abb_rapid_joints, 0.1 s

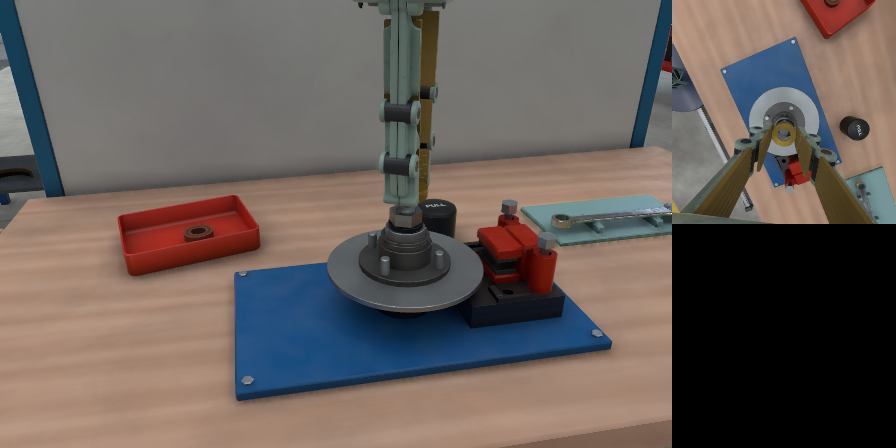R joints 36 36 101 0 43 84, 651 -458 170, 0 0 -100, 87 -50 0, 40. Torso joints 145. Camera 144 -305 372, 89 -14 -44, -16 -99 -3
MoveAbsJ [36.4,36.0,101.0,0.0,43.0,83.6], vmax, fine, tool0;
g_MoveTo 40.4;
Set_torso [144.5];

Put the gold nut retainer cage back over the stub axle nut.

MoveAbsJ [36.4,36.1,101.2,0.0,42.8,83.7], vmax, fine, tool0;
g_MoveTo 36.8;
